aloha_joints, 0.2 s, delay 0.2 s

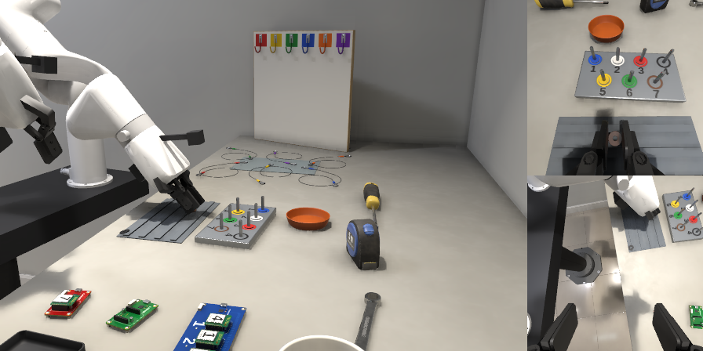R joints 26 -12 -18 129 24 64 -92, 452 -190 188, -6 43 -90, 100 1 -6, 89. L joints 99 42 -62 131 35 5 26, 556 74 40, 62 11 -78, 16 -99 0, 17. Camera 1025 -657 336, -38 88 -28, 92 39 0
[1.726, 0.737, -1.089, 2.283, 0.615, 0.095, 0.458, 0.20, 0.456, -0.214, -0.312, 2.249, 0.426, 1.125, -1.610, 1.00]

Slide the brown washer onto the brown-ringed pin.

[1.688, 0.675, -1.096, 2.240, 0.576, 0.135, 0.368, 0.18, 0.456, -0.214, -0.312, 2.249, 0.426, 1.125, -1.610, 1.00]
